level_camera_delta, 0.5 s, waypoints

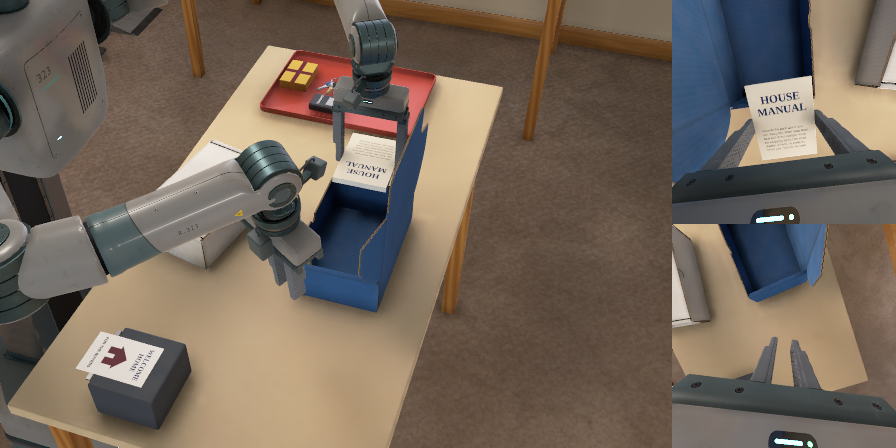R -78 924 817, 5 98 17, 67 9 -74, 24. L 55 997 1198, -1 100 1, -96 -1 30, 105. Base. Camera 1106, -1 70 71, 100 1 0

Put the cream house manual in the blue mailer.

R500500500 L470505360499501500496 B500500500
